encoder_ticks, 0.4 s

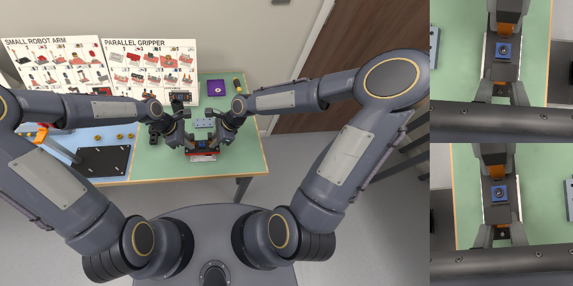R joints 6 34 27 113 -13 34 -63, 407 -21 87, 0 47 -89, 100 0 0, 21. L joints 12 31 25 115 -8 36 -73, 406 64 87, 0 -47 -88, -100 0 0, 21. Torso joints 431. Base. Head -4 58. Camera 42 -5 670, 53 -4 -85, -7 -100 0
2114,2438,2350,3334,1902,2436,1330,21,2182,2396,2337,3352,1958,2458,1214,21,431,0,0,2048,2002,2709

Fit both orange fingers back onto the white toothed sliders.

2114,2439,2349,3335,1901,2434,1330,60,2181,2395,2336,3353,1958,2457,1215,60,432,0,0,2048,2001,2709
